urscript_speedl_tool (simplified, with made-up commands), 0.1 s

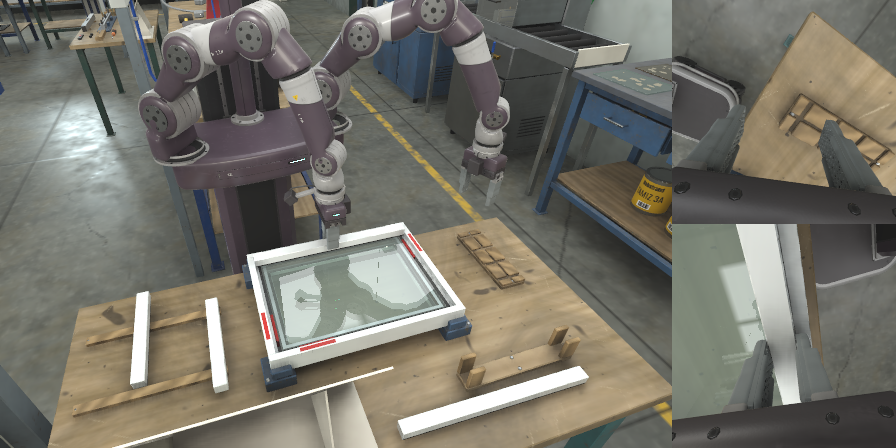R -22 652 782, 0 100 0, -30 0 95, 25. L 365 621 926, 1 100 0, 64 -1 -77, 73. Base. Camera 741, -1 61 79, 100 1 0

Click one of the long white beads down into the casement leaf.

right: speedl(in_tool([0.002, 0.004, 0.035, 0.00, 0.00, 0.00]), a=5)
right: rq_move(255)
left: speedl(in_tool([0.000, 0.000, 0.000, 0.00, 0.00, 0.00]), a=5)
left: rq_move(58)
set_base([0.000, 0.000, 0.00])
